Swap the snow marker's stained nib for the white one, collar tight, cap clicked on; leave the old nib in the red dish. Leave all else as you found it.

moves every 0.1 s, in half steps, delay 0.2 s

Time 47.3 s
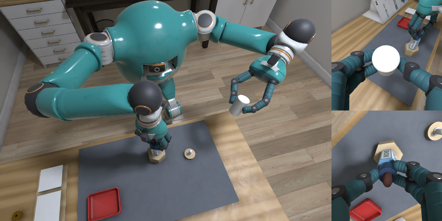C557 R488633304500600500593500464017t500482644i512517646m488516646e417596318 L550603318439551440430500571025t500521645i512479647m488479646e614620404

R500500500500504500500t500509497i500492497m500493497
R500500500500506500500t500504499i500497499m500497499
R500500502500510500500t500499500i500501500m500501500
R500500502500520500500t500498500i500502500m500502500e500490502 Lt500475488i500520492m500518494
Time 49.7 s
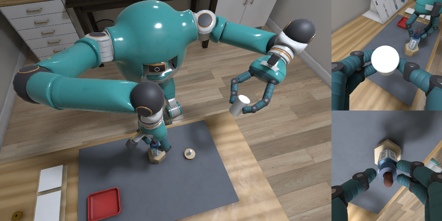C557 R489633304500600500424500565029t500476646i512522647m488522647e417585321 L550603318439551440430500571025t500521644i512479647m488479646e614620404

R498500500500608500500
R498500500500608500500e497484508
R496500500500606500500
R498498502500608498500
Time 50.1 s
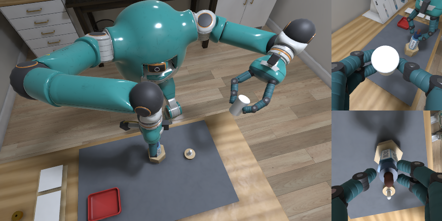C557 R489633303500600500496500600029t500476646i512522647m488522647e416582322 L550603318439551440430500571025t500521644i512479647m488479646e614620404

R498500502500608498500
R498500502502608500500e499484508
R500500502502608500500 Lt500476490i500521492m500520493
R500500502500600500500
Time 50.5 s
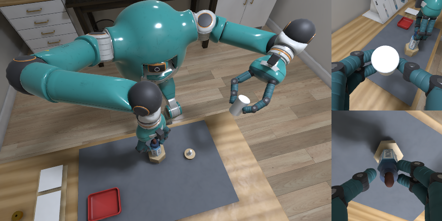C557 R488633304500600500577500564029t500476646i512522647m488522647e416579324 L550603318439551440430500571025t500521644i512479647m488479646e614620404

R500500502500562500500
hold
hold
hold
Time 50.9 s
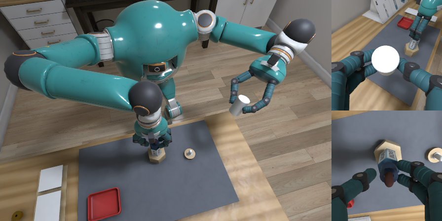C557 R488633304500600500599500511029t500476646i512522647m488522647e416576325 L550603318439551440430500571025t500521645i512479647m488479646e614620404

R500500500500496500500t500506500i500495500m500495500
R500500500498494498500
R498500500498490498500t500506500i500495500m500495500
R498500498500482500500t500503499m500498500
